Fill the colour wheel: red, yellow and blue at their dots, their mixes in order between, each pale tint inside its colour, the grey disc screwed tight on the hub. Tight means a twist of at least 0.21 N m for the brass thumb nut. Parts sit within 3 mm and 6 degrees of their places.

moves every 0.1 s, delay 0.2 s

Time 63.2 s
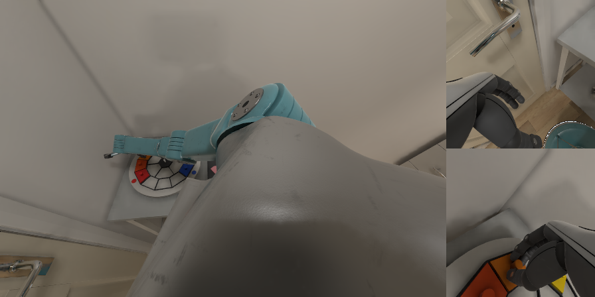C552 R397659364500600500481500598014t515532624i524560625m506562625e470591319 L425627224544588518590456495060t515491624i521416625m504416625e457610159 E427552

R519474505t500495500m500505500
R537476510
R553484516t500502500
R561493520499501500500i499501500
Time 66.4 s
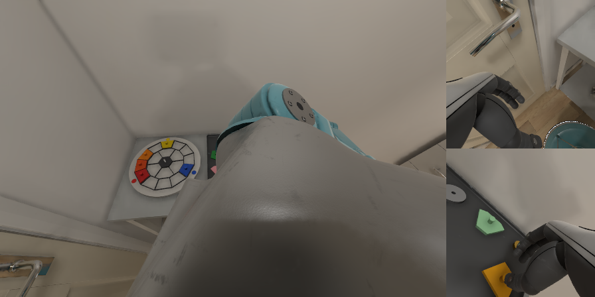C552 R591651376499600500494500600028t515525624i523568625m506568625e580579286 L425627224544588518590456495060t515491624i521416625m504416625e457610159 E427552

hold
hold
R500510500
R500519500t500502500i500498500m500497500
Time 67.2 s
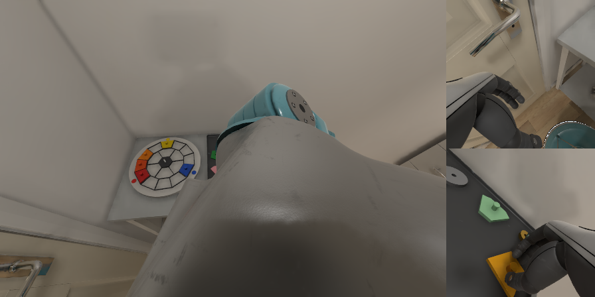C552 R593661376500600500494500600022t515528624i523565625m506565625e577584289 L425627224544588518590456495060t515491624i521416625m504416625e457610159 E427552

Rt500503500i500495500m500495500
Rt500503500i500495500m500495500
Rt500504500i500495500m500495500
Ri500495500m500495500
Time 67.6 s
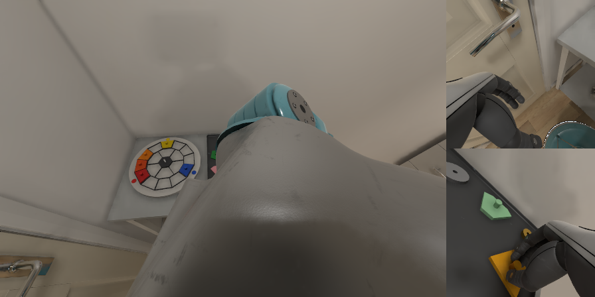C552 R593662376500600500494500600013t516531624i523559625m506559626e577585290 L425627224544588518590456495060t515491624i521416625m504416625e457610159 E427552

Rt499499500i500494500m500494500
Rt500502499i500499499m500499499
Rt500507498i499498498m500498498
Rt501513496i499498498m500498497
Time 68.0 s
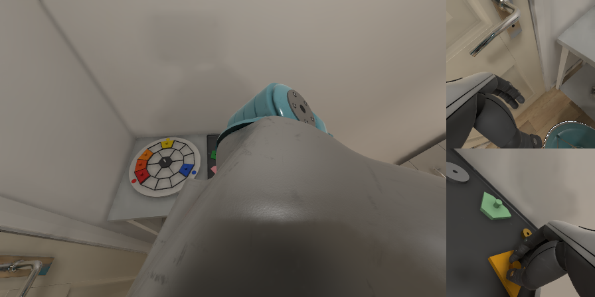C552 R593662376500600500494500600008t515531625i524555626m507554626e577585290 L425627224544588518590456495060t515491624i521416625m504416625e457610159 E427552

hold
R500499500t501510497i499496498m499496498
R500491500t500508498i499495498
R499481500
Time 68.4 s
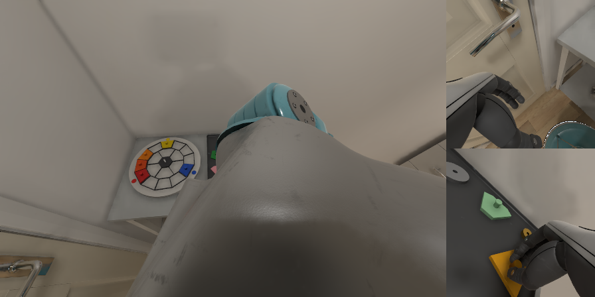C552 R593662376500600500494500600006t516535623i524556625m507555625e577585290 L425627224544588518590456495060t515491624i521416625m504416625e457610159 E427552

R494470501500502500500
R486464501500504500500
R469468503499510500500e501497485
R452477504499516500500e488516487
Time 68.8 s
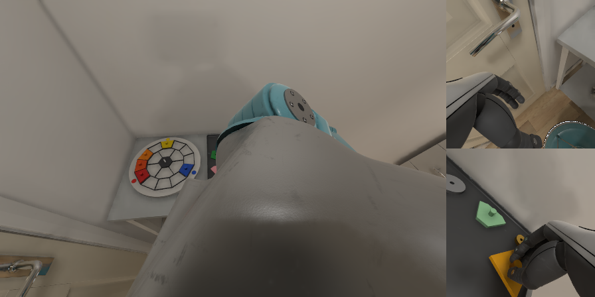C552 R591653376500600500496500600005t516535624i524556625m506555625e579581287 L425627224544588517590456495060t515491624i521416625m504416625e457610159 E427552

R442488506500521500500e475534493
R439496507501524500500
R437499508501525500500
R437499507500525500500
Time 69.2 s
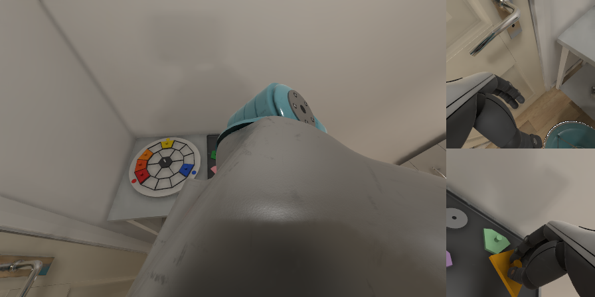C552 R571645378500600499520501598005t516535624i524556625m506555625e575587282 L425627224544588517590456495060t515491624i521416625m504416625e457610159 E427552

R436500507500525500500
R436500507500524500500
R436500507500524500500
R436500507499524500500e440518532
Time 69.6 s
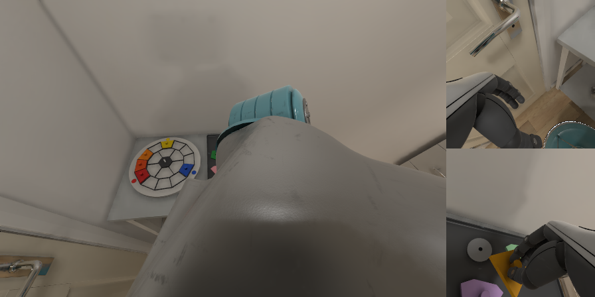C552 R541645381500600500557500582005t515535624i524556625m506555625e549607291 L425627224544588517590456495060t515491624i521416625m504416625e457610159 E427552

R436500507499524499500e439511533
R436501507499524499500e437504532
R438508506500524500500e437499527
R443517506500523500500e441494522
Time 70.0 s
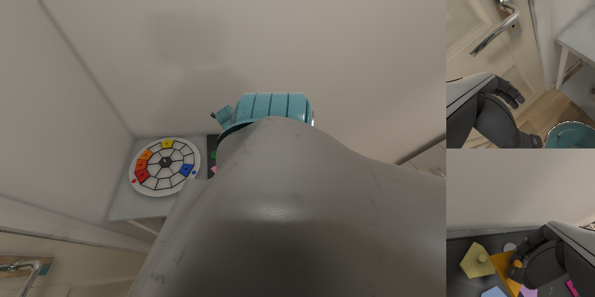C552 R514645384500600500582500557005t515535624i524556625m506555625e523613305 L425627224544588517590456495060t515491624i521416625m504416625e457610159 E427552

R459529504500517500500
R477536502500511500500
R491534500500506500500
R497526500
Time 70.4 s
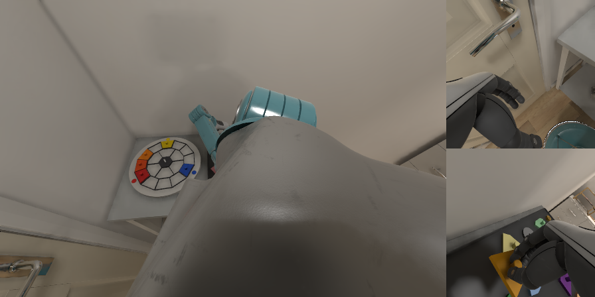C552 R497654386500600500594500535005t515535624i524556625m506555625e507611311 L425627224544588517590456495060t515491624i521416625m504416625e457610159 E427552

R500515500
hold
hold
hold
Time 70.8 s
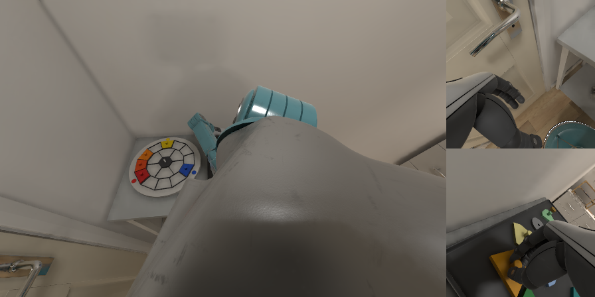C552 R495663386500600500595500531005t515535624i524556625m506555625e503610312 L425627224544588518590456495060t515491624i521416625m504416625e457610159 E427552

R500501500t500505498i499497499m500498499
Rt500501500i500499500m500499500
Rt500499500i500501500m500501500
Rt500498500i500502500m500502500
Rt500498500i500503500m500503500
Rt500497500i500503500m500503500
Rt500497500i500503500m500503500
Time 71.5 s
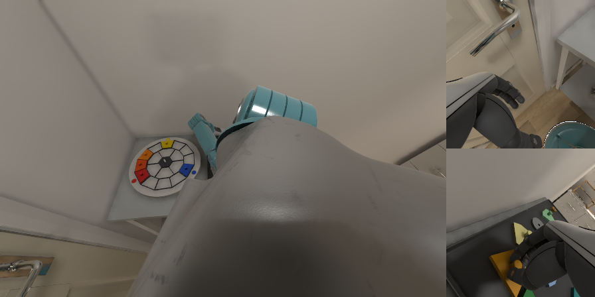C552 R495663386500600500595500531008t515534624i524557625m506556625e503610312 L425627224544588518590456495060t515491624i521416625m504416625e457610159 E427552

Rt500496500i500503500
Rm500501500
Ri500502500
R500495500t500492500i500509500m500508500
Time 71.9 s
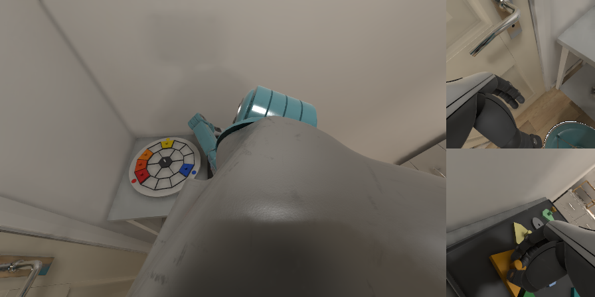C552 R495663386500600500595500531013t515531623i524560625m506559625e503610312 L425627224544588518590456495060t515491624i521416625m504416625e457610159 E427552

R500483500t500490501i500511500
R500477500500493500500t500495501i500506501
R500481500500480500500t500500501m500503501
R500488500500470500500t500503500
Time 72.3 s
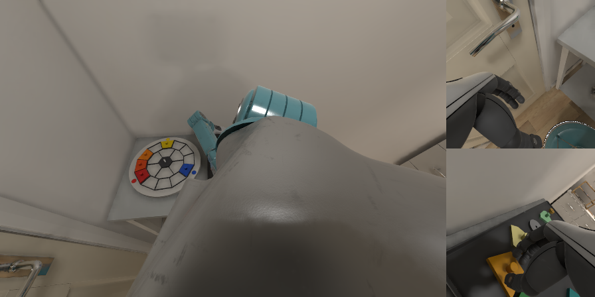C552 R495658386500600500595500532029t515523624i524569625m506566625e503610312 L425627224544588517590456495060t515491624i521416625m504416625e457610159 E427552

R500492500500466500500i500499500e538506489
R500493501500466500500e548501496
R500494501500466500500e550497500
R500494500500466501500e542496496
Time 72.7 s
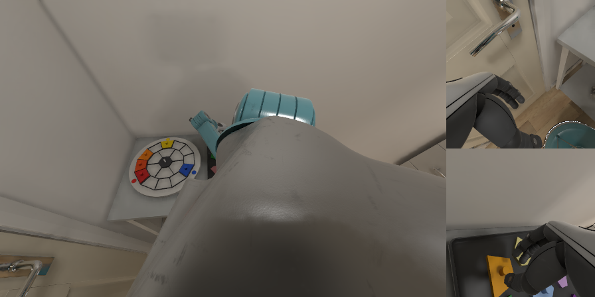C552 R495653386500600500573500569028t515525624i524569626m506568626e514613307 L425627224544588518590456495060t515491624i521416625m504416625e457610159 E427552

R500494499500466501500e536495494
R500493500500466501500
R501493501500466500500
R501493501500466500500
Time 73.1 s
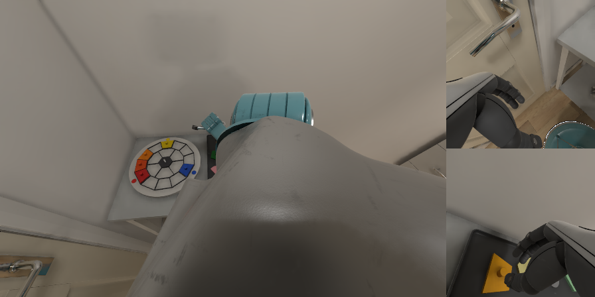C552 R495651386500600500531500595028t515525624i524569626m506568626e532611306 L425627224544588518590456495060t515491624i521416625m504416625e457610159 E427552

R500493501500466501500
R500495501500466501500
R501500501499466500500
R502504501499466500500
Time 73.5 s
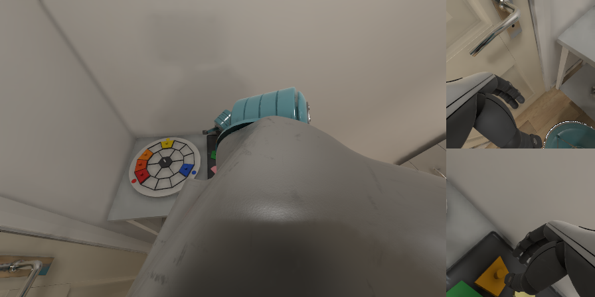C552 R495648386500600501481500598028t515525624i524569626m506568626e548605308 L425627224544588518590456495060t515491624i521416625m504416625e457610159 E427552

R501506501500466501500
R501506500500466501500
R501507500499466501500
R500508501499468500500
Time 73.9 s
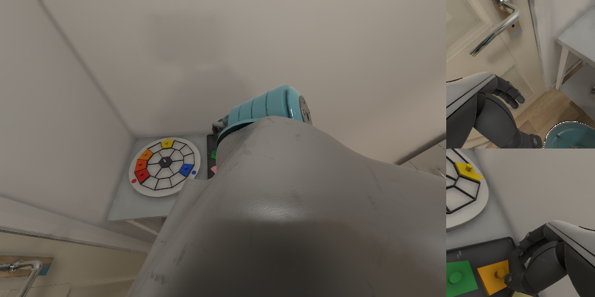C552 R495650386501600501436500577028t515525624i524569626m506568626e561593316 L425627224544588518590456495060t515491624i521416625m504416625e457610159 E427552

R500512502500472500500
R501511502500479501500
R501506501500489501500
hold
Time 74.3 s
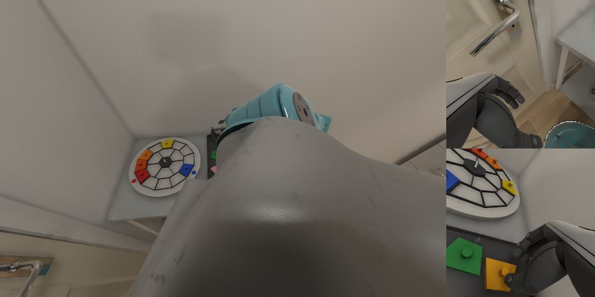C552 R496654386500600500409500542028t515525624i524569626m506568626e565580329 L425627224544588518590456495060t515491624i521416625m504416625e457610159 E427552

hold
R500509500
R500518500t500502500i500497500m501496500
R500520500t500504500i500495500m501495500
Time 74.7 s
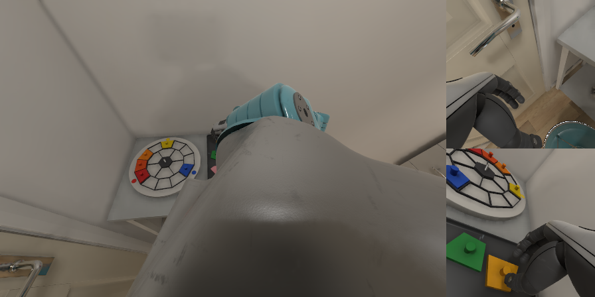C552 R496655386500600500407500537028t515525624i524569626m506568626e564580331 L425627224544588518590456495060t515491624i521416625m504416625e457610159 E427552

R500516500i500495500m500494499
R500510500t500504501i500494500m500494500
Rt500504500i500494500m500494500
Rt500504500i500494500m500495500
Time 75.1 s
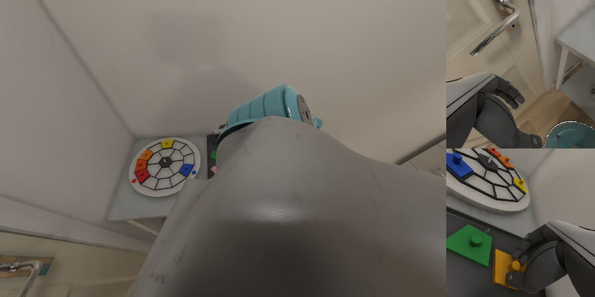C552 R496662386500600500407500537020t515529624i524564626m506563625e561584330 L425627224544588518590456495060t515491624i521416625m504416625e457610159 E427552

Rt500506500i500494500m500494500
Ri500494500m500494500
Rt500505500i500494500m500494500
Rt500504499i500498499m500498499
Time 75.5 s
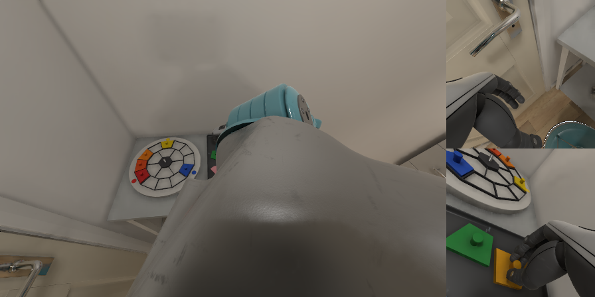C552 R496663386500600500407500537008t516533625i524557626m507556626e560584330 L425627224544588518590456495060t515491624i521416625m504416625e457610159 E427552

Rt500508497i499497498m499498498
Rt501512496i499496498m499496497
R500499500i499495498
R500491500t501511497i498494498m500494497
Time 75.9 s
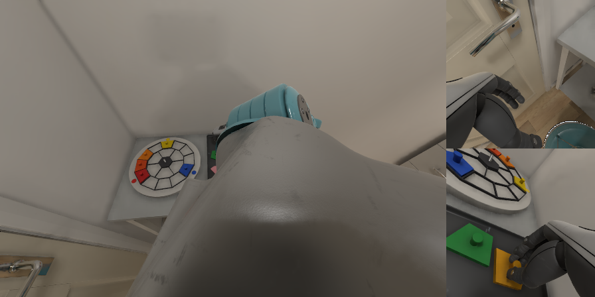C552 R496663386500600500407500537006t515534625i524555626m506555626e560584330 L425627224544588518590456495060t515491624i521416625m504416625e457610159 E427552

R499481500i498493498
R495470499500501500500
R487464498500503500500
R469468497500508499500
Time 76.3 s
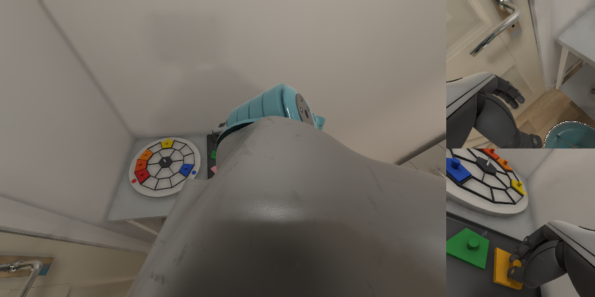C552 R495655386500600500407500537004t516535624i524555626m506554625e563580331 L425627224544588518590456495060t515491624i521416625m504416625e457610159 E427552

R452476495499513499500
R441487494499517500500e470522508
R438495494500518501500e459534504
R437499494500519501500
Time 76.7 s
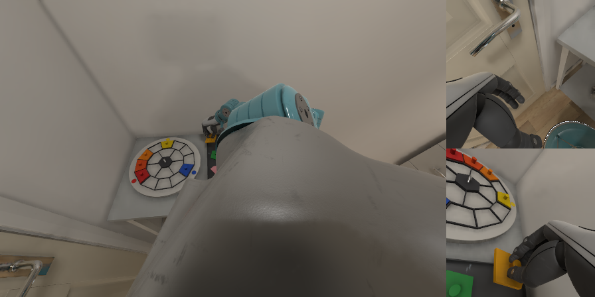C552 R477645384501600499415501552004t516535624i524555626m506554625e557582335 L425627224544588517590456495060t515491624i521416625m504416625e457610159 E427552

R437500494500519500500
R436499494501518500500
R436499494501518501500
R437499494501518501500
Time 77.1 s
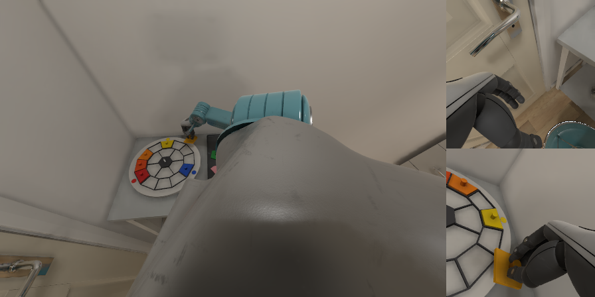C552 R454645382501600499430501571004t516535624i524555626m506554625e541593335 L425627224544588517590456495060t515491624i521416625m504416625e457610159 E427552

R437500494500518500500
R437501494500518500500
R439504493501517500500
R448511494501513500500t500511496i498493497m500496498
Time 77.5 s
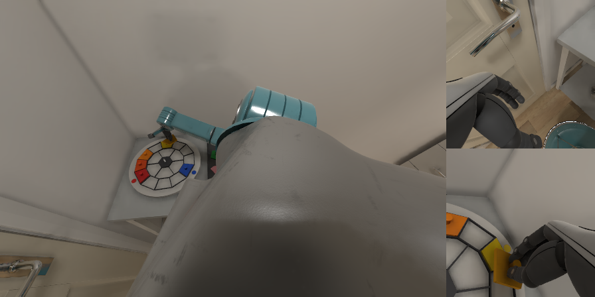C552 R424645380500600499454501589004t516535624i524555626m506553625e503600331 L425627224544588517590456495060t515491624i521416625m504416625e457610159 E427552

R461519495501508501500
R479523497500504501500
R493522499
R500515500
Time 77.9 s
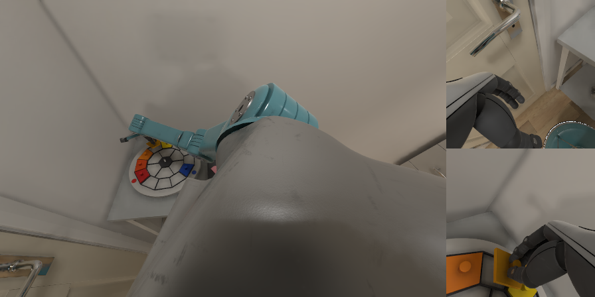C552 R407651378500600500467500594004t516535624i524555626m507554625e482596325 L425627224544588517590456495060t515491624i521416625m504416625e457610159 E427552

hold
hold
hold
R500504501
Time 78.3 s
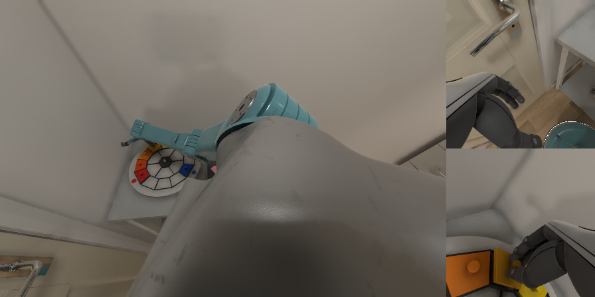C552 R407655378500600500467500594004t516535624i524555626m507554625e481596324 L425627224544588518590456495060t515491624i521416625m504416625e457610159 E427552

R501507502
R500507501
R500507500
R500506500
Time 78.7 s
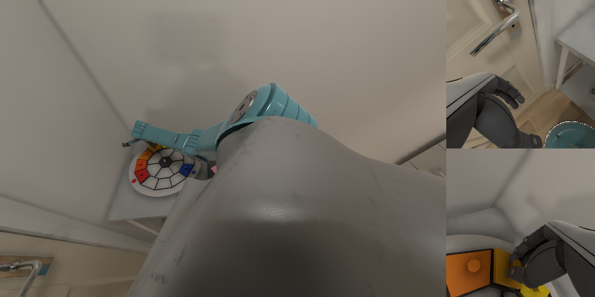C552 R407657378500600500467500594004t516535624i524555626m507554625e481596324 L425627224544588518590456495060t515491624i521416625m504416625e457610159 E427552

R501505500
R500503500
hold
Rt500511497m500497499
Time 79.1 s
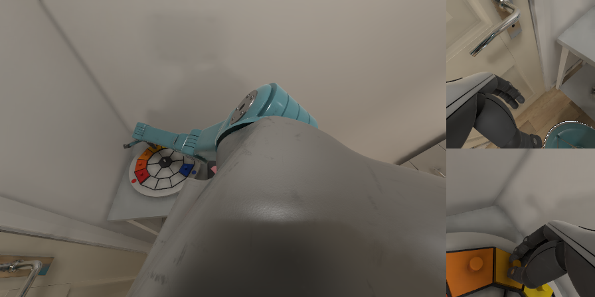C552 R407659378500600500467500594004t516535624i524555626m507553625e480595324 L425627224544588518590456495060t515491624i521416625m504416625e457610159 E427552

hold
Rt500508497i499495498m500498499
Rt500503499i500498499m500499499
Rt500499500i500501500m500501500
Rt500499500i500502500m500502500
Rt500498500i500503500m500502500
Rt500497500i500503500m500503500
Rt500497500i500503500m500503500
Rt500497500i500503500
